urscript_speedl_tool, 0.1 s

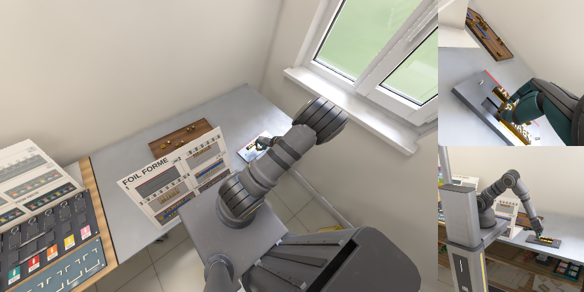R 216 719 447, -8 99 9, -64 -12 76, 5, tips 12 26 105, 13 52 105, 6 37 56. Base. Head -34 58. Camera 767, 0 84 54, 100 0 0

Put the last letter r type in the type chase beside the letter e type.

speedl(in_tool([-0.005, -0.004, 0.022, 0.02, -0.03, 0.00]), a=5)
rq_move(255)
set_thumb([0.000, 0.000, 0.000])
set_index([0.000, 0.000, 0.000])
set_middle([0.000, 0.000, 0.000])
set_base([0.000, 0.000, 0.00])
set_head([0.00, 0.00])
